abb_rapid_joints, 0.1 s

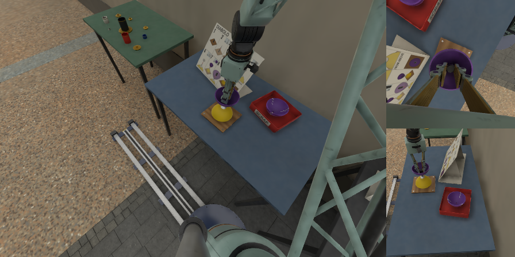R joints -48 35 113 0 32 -57, 502 517 164, 0 0 -100, -97 -26 0, 24. Torso joints 147. Camera 24 258 758, 33 35 -88, 73 -68 0
MoveAbsJ [-47.6,35.5,112.6,0.0,32.0,-57.3], vmax, fine, tool0;
g_MoveTo 24.2;
Set_torso [146.9];

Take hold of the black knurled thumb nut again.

MoveAbsJ [-47.6,35.5,112.7,0.1,31.9,-36.5], vmax, fine, tool0;
g_MoveTo 0.2;
